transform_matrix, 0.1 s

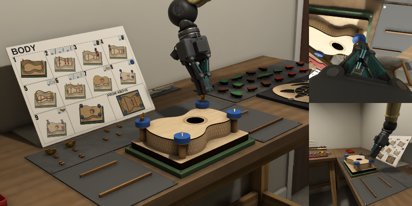R 604 -228 1010, -43 21 -88, -43 -90 0, 0. Base. Camera -67 938 1437, 56 -76 -33, -82 -58 -4
matrix: 0.796 -0.431 -0.426 0.604 -0.378 -0.902 0.206 -0.228 -0.473 -0.003 -0.881 1.010; gripper: 0.000
base: 0.000 0.000 0.000

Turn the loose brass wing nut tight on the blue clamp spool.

matrix: 0.795 -0.430 -0.427 0.591 -0.379 -0.903 0.204 -0.233 -0.473 0.000 -0.881 1.009
base: 0.000 0.000 -0.001
